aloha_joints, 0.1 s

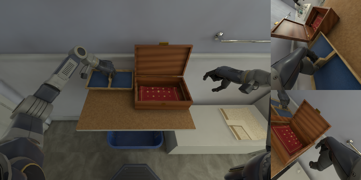R joints 77 53 -49 99 75 -81 -25, 489 -368 193, 24 11 -96, 87 41 26, 34, tips 15 13 124, 15 80 125, 6 43 74, -10 40 66, -22 39 60. L joints 31 68 -61 53 88 -72 -85, 651 166 94, 34 0 -94, -1 100 0, 7, tips 15 -37 124, 24 -59 125, 6 -59 125, -10 -42 56, -22 -41 51. Torso joints 600. Base. Head 0 50. Camera 111 0 597, 64 0 -77, 0 -100 0
[0.540, 1.194, -1.061, 0.929, 1.530, -1.258, -1.485, 0.07, 0.015, -0.037, 0.124, 0.024, -0.059, 0.125, 0.006, -0.059, 0.125, -0.010, -0.042, 0.056, -0.022, -0.041, 0.051, 1.351, 0.918, -0.848, 1.736, 1.304, -1.422, -0.442, 0.35, 0.015, 0.013, 0.124, 0.015, 0.080, 0.125, 0.006, 0.043, 0.074, -0.010, 0.040, 0.066, -0.022, 0.039, 0.060, 0.600, 0.000, 0.000, 0.000, 0.000, 0.872]

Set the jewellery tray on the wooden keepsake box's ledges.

[0.676, 1.164, -1.101, 1.195, 1.515, -1.293, -1.329, 0.00, 0.017, -0.054, 0.118, 0.022, -0.049, 0.122, 0.006, -0.052, 0.121, -0.010, -0.042, 0.056, -0.021, -0.040, 0.052, 1.350, 0.918, -0.849, 1.734, 1.302, -1.420, -0.443, 0.35, 0.015, 0.013, 0.124, 0.015, 0.080, 0.125, 0.006, 0.043, 0.074, -0.010, 0.040, 0.066, -0.021, 0.040, 0.059, 0.601, 0.000, 0.000, 0.000, 0.001, 0.872]
